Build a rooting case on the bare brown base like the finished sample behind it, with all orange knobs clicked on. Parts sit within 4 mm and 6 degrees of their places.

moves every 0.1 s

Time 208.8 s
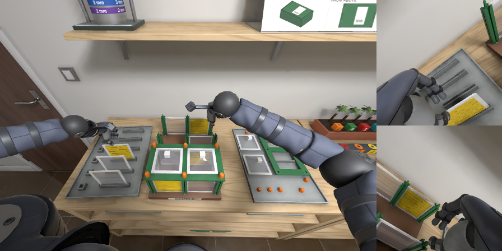C544 R528599358503599510504490599018t515530625i524563625m506564625r490540566l479539560e592571286 L412626354500600500504500400021t515471625i523435626m506436625r490460566l479461560e369549267 E518544

R535479477498503501500
R540487473498503500500
R542490470499504500500
R543493468499504501500
R543494468498503501500e535498468
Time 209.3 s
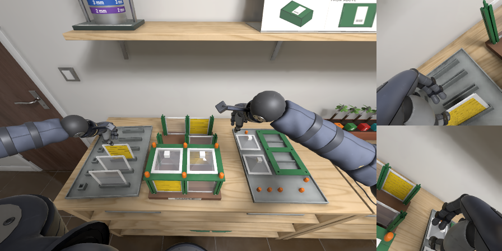C544 R550593343502600508511492599018t515530625i524563625m506564625r490540566l479539560e610569274 L411625354500600500504500400021t515471625i523435626m506436625r490460566l478461560e369549267 E518544

R543494468498503500500e535494465
R543493469498503500500
R542492469498504500500
R542493469498504500500
R543493469498503501500
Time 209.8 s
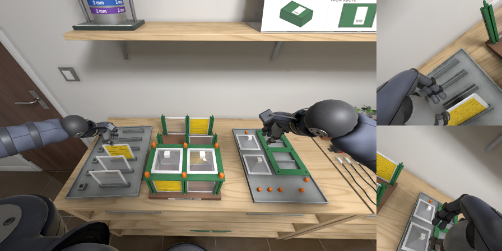C544 R573589326502600505517494598018t515530625i524563625m506564625r490540566l479539560e628566253 L411625354500600500504500400021t515471625i523435626m506436625r490460566l478461560e369549267 E518544

R543493468498503501500
R542492468498504500500
R542493469499504500500e516485448
R542493469499503500500
R542493468498503501500
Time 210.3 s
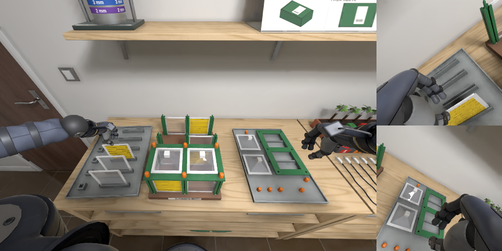C544 R596585308501600503524497597018t515530625i524563625m506564625r490540566l479539560e638560224 L411625354500600500504500400021t515471625i523435626m506436625r490460566l479461560e369549267 E518544

R541494466498503501500
R539495465499504501500
R534497465499504500500
R529499467498503500500
R522500474
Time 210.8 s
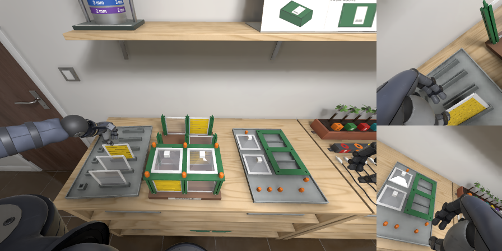C544 R615583290500600500530500596018t515530625i524563625m506564625r490540566l479539560e637551194 L411625354500600500504500400021t515471625i523435626m506436625r490460566l478461560e369549267 E518544

R515500482499501500500
R508501491500501500500
hold
R500500500
hold
hold
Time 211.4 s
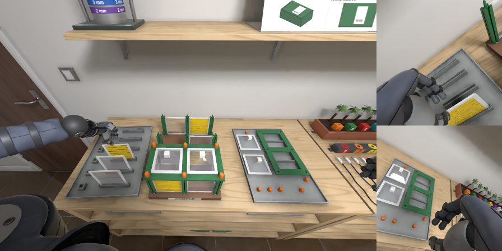C544 R618583286500600500530500595018t515530625i524563625m506564625r490540566l479539560e634547186 L411625354500600500504500400021t515471625i523435626m506436625r490460566l479461560e369549267 E518544

R500500500 L500504499
L500508499
L500512499
L499515499
L499516500
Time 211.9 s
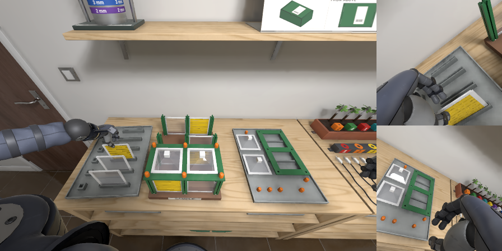C544 R618583286500600500530499595018t515530625i524563625m506564625r490540566l479539560e634547186 L411630354500600500504500400021t515471625i523435626m506436625r490460566l479461560e369550268 E518544

L499514500t500495500i500506500m500503501
L500511500t500494500m500504501
L500507500i500507500m500505500
L500504499t500495500i500507500m500506500
Lt500495500i500507500m500506500
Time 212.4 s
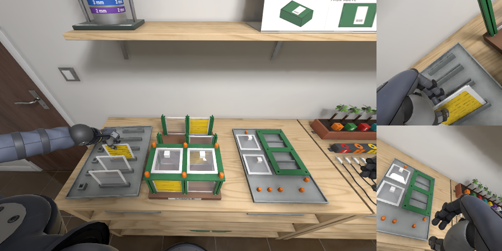C544 R618583286500600500530500595018t515530625i524563625m506564625r490540566l479539560e634547186 L411635354500600500504500400008t515465625i523443626m506441626r490460566l479461560e370551270 E518544

Lt500495500i500507499m500506500
Lt500495500m500506499
Lt501491497i499506498m500504498l500500499
Lt503472487i496515494m499512493r500500498l501499498
Lt506457473i493523488m498519487r500500497l501500497
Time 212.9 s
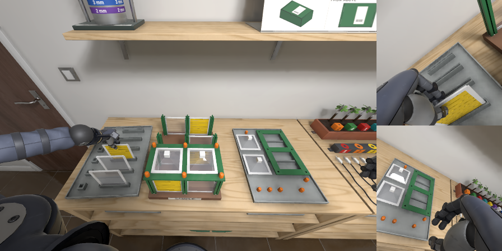C544 R618583286500600500530500595018t515530625i524563625m506564625r490540566l479539560e634547186 L411636353500600500504500400000t515460624i524447626m506447625r490460565l478461559e370551270 E518544

Lt508454468i493526485m498522485r500500497l501499497
L500499500i492528484m498523485r500500497
L500495500i491527485r500500497l501500498
L500489500r500500497l500500498
L501482499r500500497l500500498
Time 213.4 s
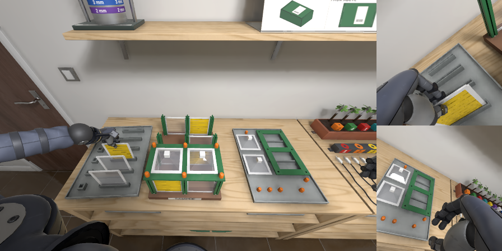C544 R618583286500600500530500595018t515530625i524563625m506564625r490540566l479539560e634547186 L411633354500600500504500400000t516459624i525448626m506447625r490460561l479461555e370550269 E518544

L504476499
L510470499500501500500t507455469r500499497l500499498
L516466500
L523463500501501500500
L530461499r500499499l500499498
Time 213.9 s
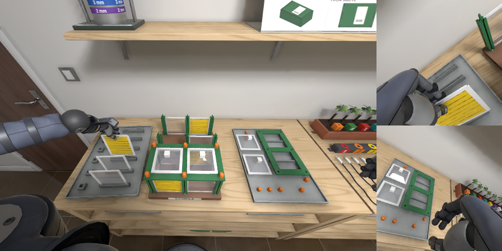C544 R618583286500600500530499595018t515530625i524563625m506564625r490540566l479539560e634547186 L418617353500600501503501400000t515459624i525448626m506447625r490459557l478459553e369549267 E518544

L534461499501501500500
L537463500
L540467501501501500500i491527484r499499499
L542470503
L545473504501501500500
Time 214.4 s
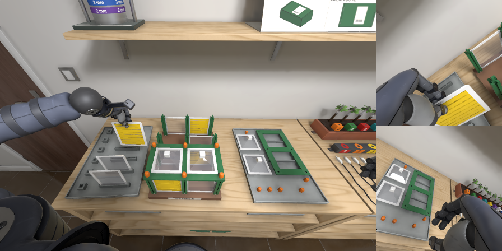C544 R618583286500600500530499595018t515530625i524563625m506564625r490540566l479539560e634547186 L439597354500600503502503400000t515459624i524448626m506447625r490458556l478459551e373552280 E518544

Re499500500 L547475504e522501544
L547476505501501500500
L547477505501501500500
L547482506501501500500
L545488508501501500500
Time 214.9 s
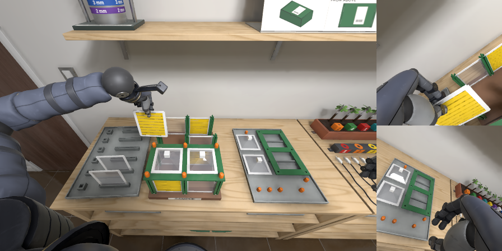C544 R618583286500600500530499595018t515530625i524563625m506564625r490540566l479539560e634547186 L464585357500600505500505400000t515459624i524448626m506447625r490458556l478459551e388552304 E518544

L541497511501501499500
L535505513501501499500e529500525
L526510513e523500518
L517510510501500500500
L508506505
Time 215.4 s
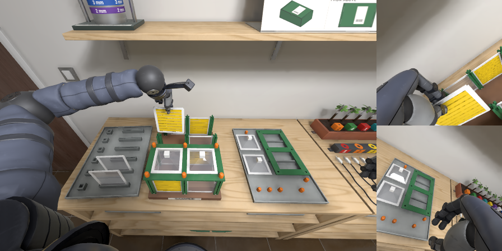C544 R618584286500600500530500595018t515530625i524563625m506564625r490540566l479539560e634547186 L480587362500600506499506400000t515459624i524448626m506447625r490458556l478459551e402552317 E518544

L502502501
hold
hold
L499500500501499500500
L499500501502498499500
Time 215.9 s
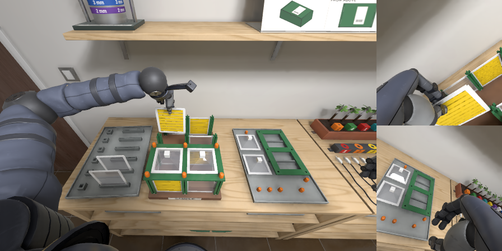C544 R618583286500600500530499595018t515530625i524563625m506564625r490540566l479539560e634547186 L482588363500600507500507400000t515459624i524448626m506447625r490458556l478459551e403552317 E518544

L499501500502498499500
L499501500502498499500
L499503500
L500505500
L500508500
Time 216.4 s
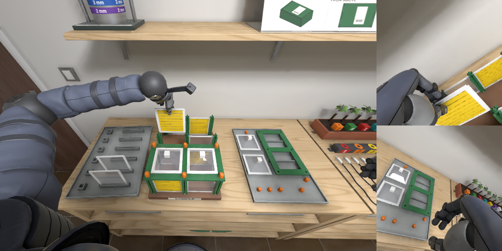C544 R618583286500600500530499595018t515530625i524563625m506564625r490540566l479539560e634547186 L481589364501600510503510401000t515459624i524448626m506447625r490458556l478459551e402553317 E518544

L500511500
L500513500t508455469i491528484m498522485r500499500
L500516500
L500521499
L500526499
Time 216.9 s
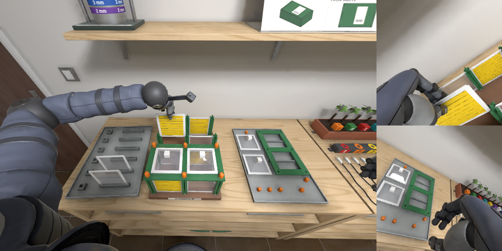C544 R618583286500600500530500595018t515530625i524563625m506564625r490540566l479539560e634547186 L482598364501600510502510400000t515459624i524448626m506447625r490457556l478459551e402557316 E518544

L499532500
L499536501
L499539500e502512499
L500539500
L500536500
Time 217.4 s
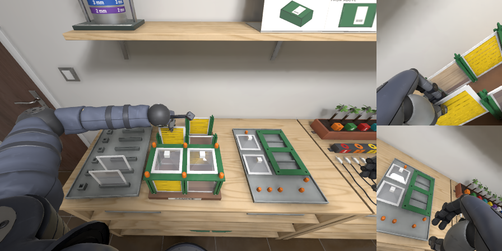C544 R618583286500600500530500595018t515530625i524563625m506564625r490540566l479539560e634547186 L481617364501600510502510400000t515459624i524448626m506447625r490457556l478459551e402564315 E518544

L500532499
L500525499
L500519500
L500512500
L500507500
